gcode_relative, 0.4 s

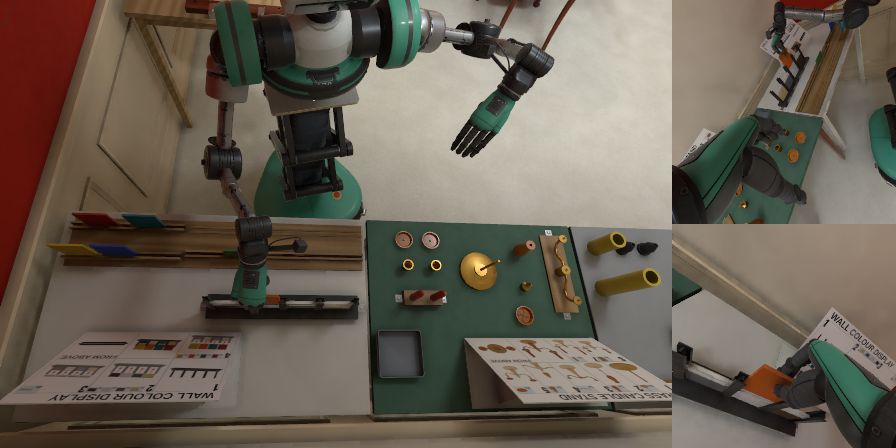R 615 -278 168, 6 -1 -100, 94 -34 6, 1, tips 15 37 125, 25 51 126, 7 54 125, -10 43 56, -22 41 51. L 346 333 307, 0 -1 -100, -58 81 -1, 90, tips 15 6 125, 21 -99 125, 4 -99 125, -12 -100 122, -28 -100 105. Base. Camera 774 -224 1083, -31 18 -93, 26 96 10

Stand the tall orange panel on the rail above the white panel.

T1 G91 G1 X-0.2 Y-0.2 Z0.8 A0.0 B0.0 C0.0 S5.4
T1 M100 (thumb) -2.0 -17.1 3.7
T1 M100 (index) 2.0 9.4 1.7
T1 M100 (middle) 0.9 9.0 3.2
T2 G91 G1 X0.0 Y0.0 Z0.0 A0.0 B0.0 C0.0 S90.1
